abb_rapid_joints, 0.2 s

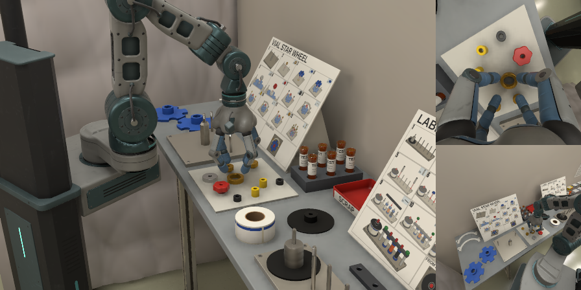R joints 104 -72 -4 137 0 47 -111, 234 -294 58, 0 0 -100, 18 98 0, 52, tips 0 -36 158, 35 0 157, 0 35 157, -35 0 157. Torso joints 575. Base. Camera -757 -1177 687, 66 63 -40, 68 -73 -4
MoveAbsJ [103.6,-71.7,-3.6,137.1,0.0,46.5,-111.4], vmax, fine, tool0;
g_MoveTo 51.6;
Set_thumb [0.0,-35.6,157.7];
Set_index [35.0,0.0,157.4];
Set_middle [0.0,35.1,157.4];
Set_ring [-35.1,0.0,157.4];
Set_torso [575.1];
Set_base [0.0,0.0,0.0];

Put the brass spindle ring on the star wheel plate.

MoveAbsJ [103.5,-71.6,-3.0,137.5,0.0,45.6,-111.5], vmax, fine, tool0;
g_MoveTo 52.0;
Set_thumb [0.0,-35.1,157.2];
Set_index [36.0,0.0,157.5];
Set_middle [0.0,36.0,157.5];
Set_ring [-35.1,0.0,157.5];
